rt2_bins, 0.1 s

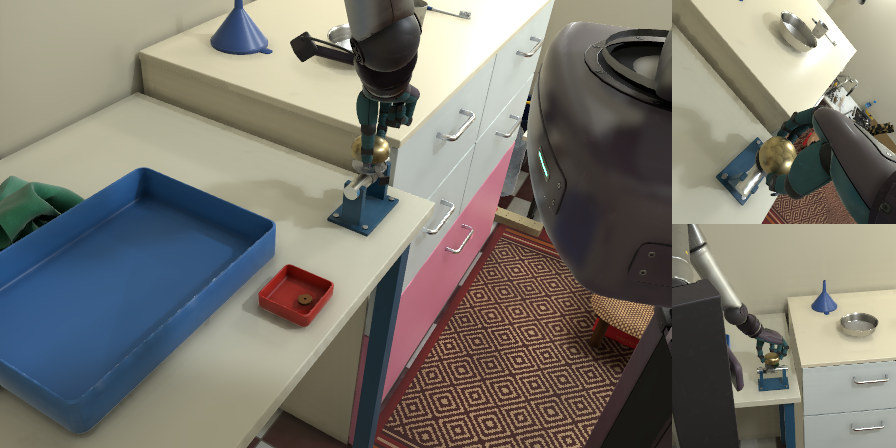R 306 -338 900, 0 0 -100, -4 -100 0, 49, tips 15 15 124, 24 78 125, 6 78 125, -10 43 56, -22 41 51. Camera 247 475 1373, 10 -79 -61, -98 -18 7

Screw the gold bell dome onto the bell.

0 128 128 127 128 128 128 165 128 128 128 128 128 128 128 128 128 128 128 128 128 128 128
